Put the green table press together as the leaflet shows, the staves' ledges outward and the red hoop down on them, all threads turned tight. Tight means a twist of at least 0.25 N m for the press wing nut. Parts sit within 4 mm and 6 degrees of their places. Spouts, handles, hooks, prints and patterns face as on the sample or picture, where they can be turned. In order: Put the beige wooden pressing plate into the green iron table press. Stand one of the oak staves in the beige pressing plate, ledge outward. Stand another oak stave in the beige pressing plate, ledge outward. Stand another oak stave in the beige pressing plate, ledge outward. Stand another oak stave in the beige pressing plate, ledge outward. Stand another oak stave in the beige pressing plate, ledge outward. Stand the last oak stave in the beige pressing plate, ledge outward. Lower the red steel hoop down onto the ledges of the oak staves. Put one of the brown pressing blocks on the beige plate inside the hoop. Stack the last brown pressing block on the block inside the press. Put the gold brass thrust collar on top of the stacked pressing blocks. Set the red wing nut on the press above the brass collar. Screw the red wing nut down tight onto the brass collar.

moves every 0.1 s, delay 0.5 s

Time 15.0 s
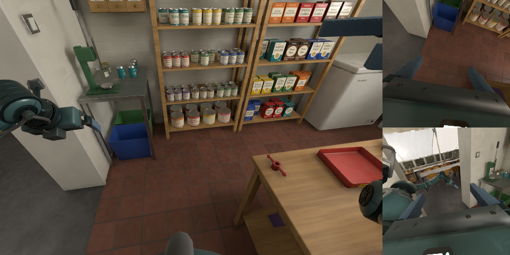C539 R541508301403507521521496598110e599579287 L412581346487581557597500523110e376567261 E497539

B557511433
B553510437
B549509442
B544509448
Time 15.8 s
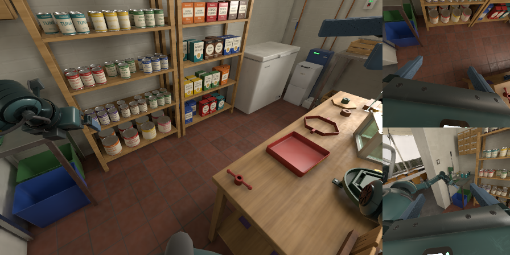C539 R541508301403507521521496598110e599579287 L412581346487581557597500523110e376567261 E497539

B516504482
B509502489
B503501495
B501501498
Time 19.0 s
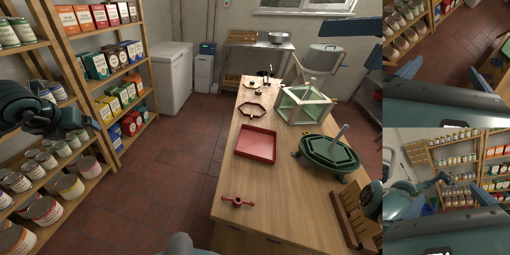C539 R541508301402507521521496598110e599579287 L411581346487581557597500523110e376567261 E497539

B521541457
B521540457
B520539459
B520539459
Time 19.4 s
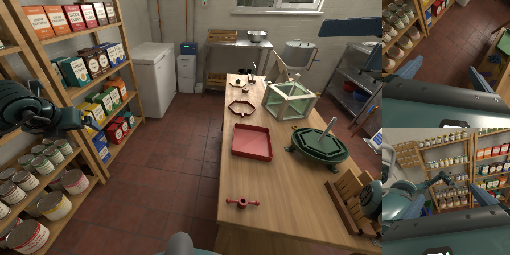C539 R541508301403507521521496598110e599579287 L411581346487581557597500523110e376567261 E497539

B520539460
B519538461
B519537462
B518535463
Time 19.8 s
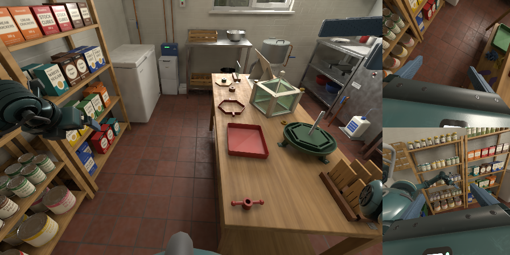C539 R541508301403507521521496598110e599579287 L412581346487581557597500523110e376567261 E497539

B518534464
B517533465
B516532467
B514530469
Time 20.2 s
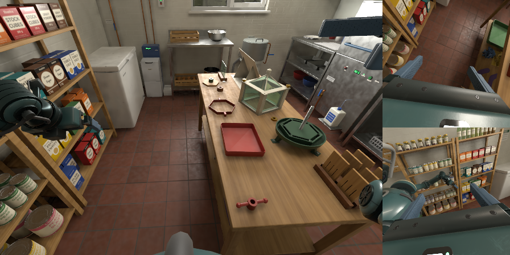C539 R541508301403507521521496598110e599579287 L412581346487581557597500523110e376567261 E497539

B514528471
B513526473
B512524475
B511523476
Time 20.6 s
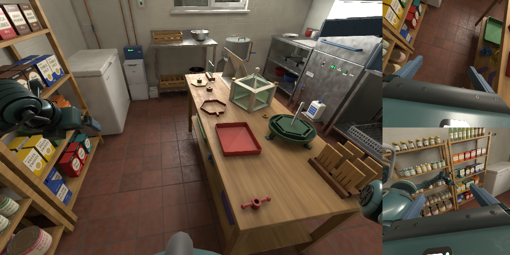C539 R541508301403507521521496598110e599579287 L412581346487581557597500523110e376567261 E497539

B510521478
B509518481
B508516483
B507514485
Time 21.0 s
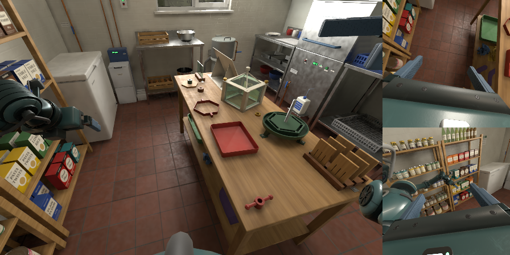C539 R541508301402507521521496598110e599579287 L412581346487581557597500523110e376567261 E497539

B506512488
B505510490
B503507493
B502505495
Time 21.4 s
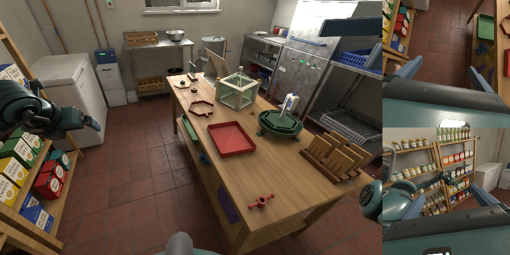C539 R541508301403507521521496598110e599579287 L412581346487581557597500523110e376567261 E497539

hold
hold
hold
hold
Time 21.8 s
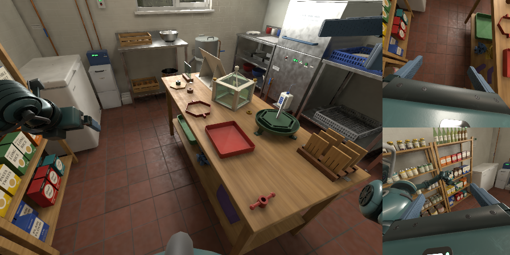C539 R541508301402507521521496598110e599579287 L412581346487581557597500523110e376567261 E497539

B502501499
B506504498
B512509497
B519514495
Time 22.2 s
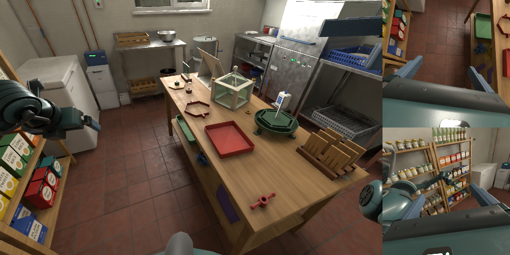C539 R541508301402507521521496598110e599579287 L412581346487581557597500523110e376567261 E497539

B526518493
B532521491
B537524490
B541527489
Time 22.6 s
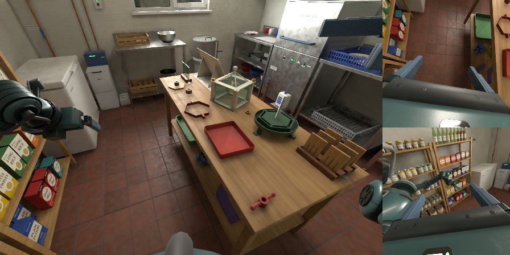C539 R541508301402507521521496598110e599579288 L411581346487581557597500523110e376567262 E497539

B546531488
B550533486
B553535485
B555537485
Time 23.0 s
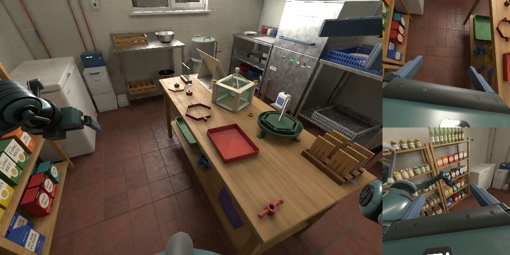C539 R541508301402507521521496598110e599579287 L411581346487581557597500523110e376567261 E497539

B556538485
B557538484
B558538484
B558538484
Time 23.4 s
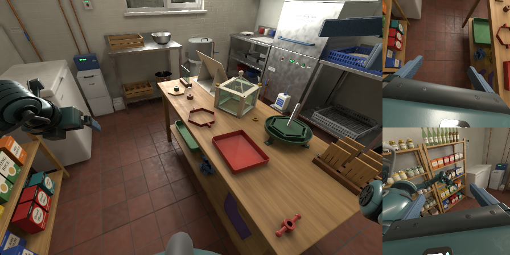C539 R541508301403507521521496598110e599579287 L411581346487581557597500523110e376567261 E497539

B556537485
B554536485
B551534486
B547532487
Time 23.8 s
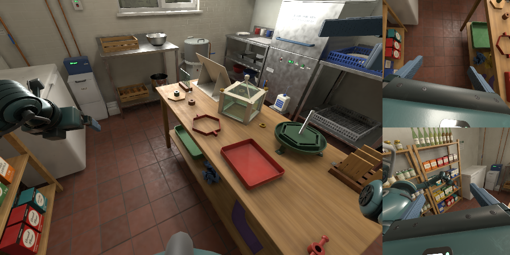C539 R541508301403507521521496598110e599579287 L412581346487581557597500523110e376567261 E497539

B543529488
B539526489
B534522491
B528519493
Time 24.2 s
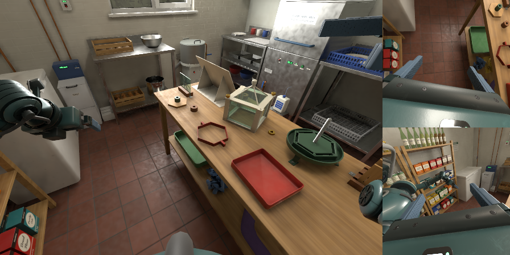C539 R541508301403507521521496598110e599579287 L412581346487581557597500523110e376567261 E497539

B522515494
B515511495
B509506497
B504503498
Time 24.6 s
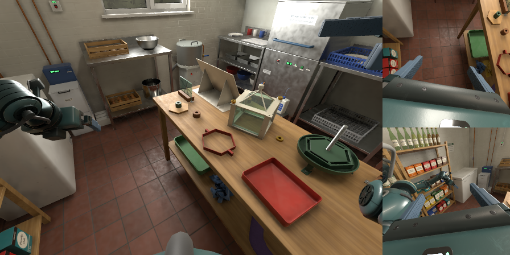C539 R541508301402507521521496598110e599579287 L412581346487581557597500523110e376567261 E497539

B506504493
B514508484
B524514473
B533519462
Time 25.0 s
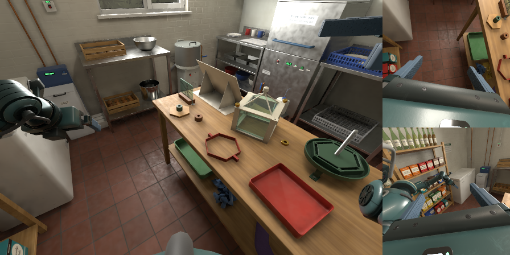C539 R541508301402507521521496598110e599579287 L412581346487581557597500523110e376567261 E497539

B540523453
B547526446
B553529439
B558531434
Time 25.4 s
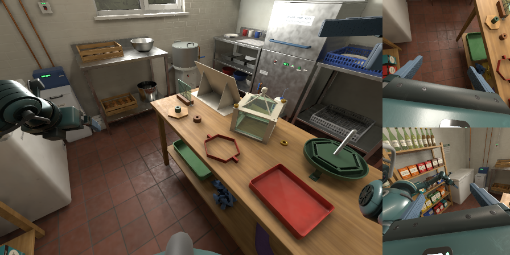C539 R541508301402507521521496598110e599579288 L411580346487581558597500523110e375568262 E497539

B561533430
B562533429
B562533429
B560532430
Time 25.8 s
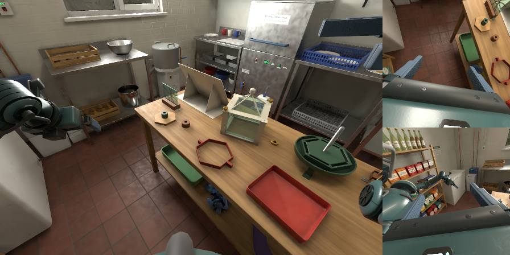C539 R541508301403507521521496598110e599579288 L411581346487581557597500523110e376567262 E497539

B558531433
B553529438
B547526445
B540522453
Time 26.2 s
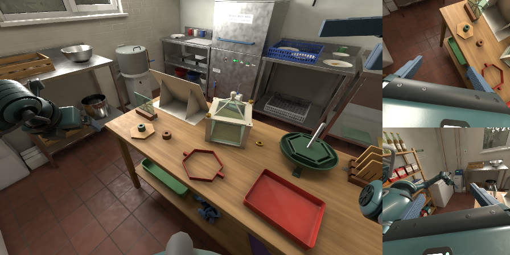C539 R541508301403507521521496598110e599579287 L412581346487581557597500523110e376567261 E497539

B533519462
B524514472
B515509482
hold
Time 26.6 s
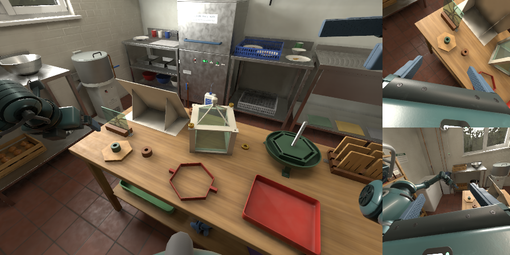C539 R541508301403507521521496598110e599579287 L412581346487581557597500523110e376567261 E497539

hold
hold
hold
hold
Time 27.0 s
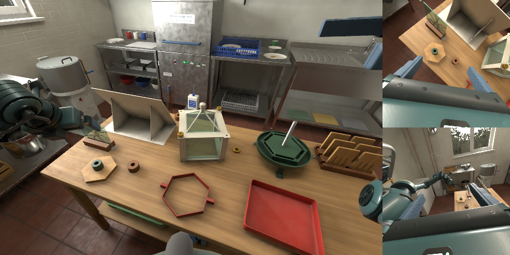C539 R541509301403507521521496598110e599579287 L412581345487581557597500523110e376567261 E497539

L498507502
L495515504500500500492
L490527509
L487537512499501500490
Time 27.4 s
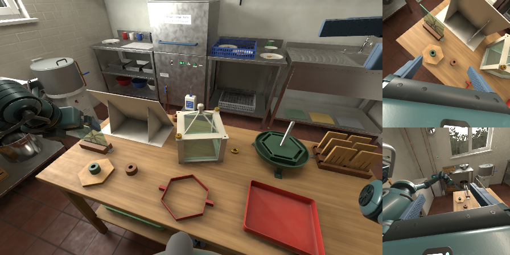C539 R541508301402507521521496598110e599579287 L411581346487581557597500523110e376567261 E497539

L485545514
L483548515499500500492
L483550515
L483550515500501500493
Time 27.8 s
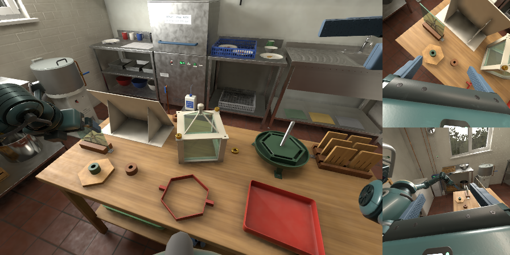C539 R541508301402507521521496598110e599579287 L411584346487581557597500523106e376568260 E497539

L483550515500501500500
L483549516499501500490
L483549516
L484547515499500500496
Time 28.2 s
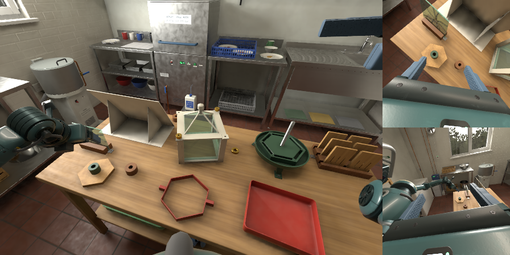C539 R541508301402507521521496598110e599579287 L404601352487582556598500522089e376572257 E497539

L487541512
L489532510
L493520507500501500500
L497509504
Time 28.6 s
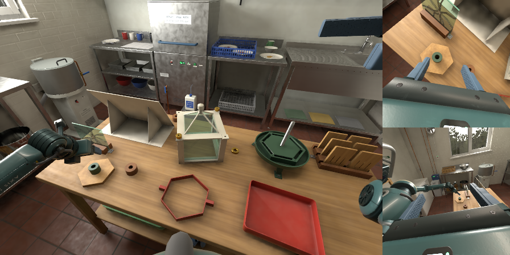C539 R541508301402507521521496598110e599579287 L397622359488582555598500521073e380578257 E497539

L499502502
hold
L500500500
hold
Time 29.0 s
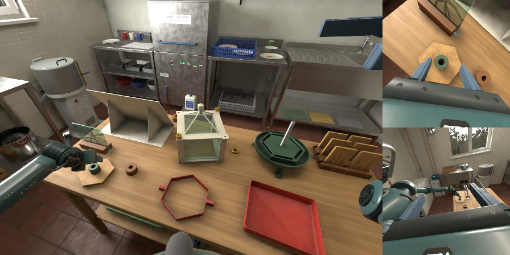C539 R541508301402507521521496598110e599579287 L391640364488583554598500521069e385584261 E497539

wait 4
L500500499
hold
L500500500
hold
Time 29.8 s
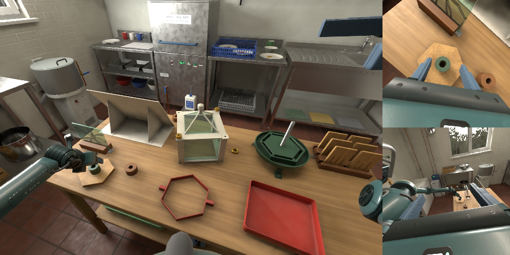C539 R541508301402507521521496598110e599579287 L390642365489583554598500520069e386584262 E497539

L500501500
L498505500
L497510500500500500496
L496515501
L496519502501500500491
L497520503
L498518504500500500496
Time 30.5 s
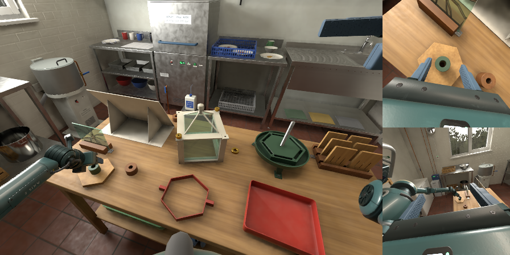C539 R541508301402507521521496598110e599579287 L390642365489583554598500520069e386584262 E497539

L499515505
L500512504
L500507502
hold
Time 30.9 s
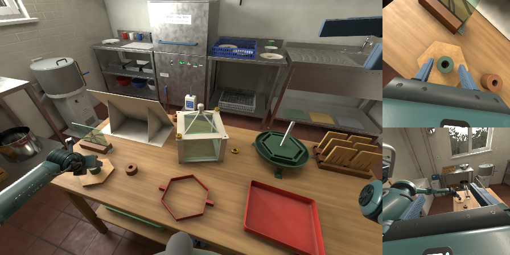C539 R541508301402507521521496598110e599579287 L389648365489583555598500520060e388586262 E497539

L500500500
L500500499500500500476
hold
L500500500
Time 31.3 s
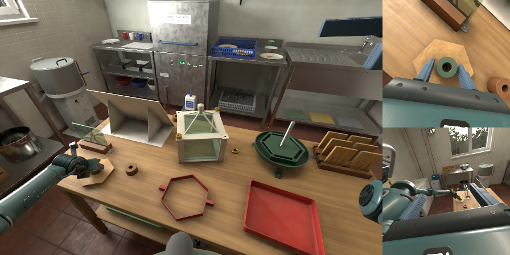C539 R541508301402507521521496598110e599579287 L388655367489583555598500520056e392588265 E497539

hold
hold
hold
hold
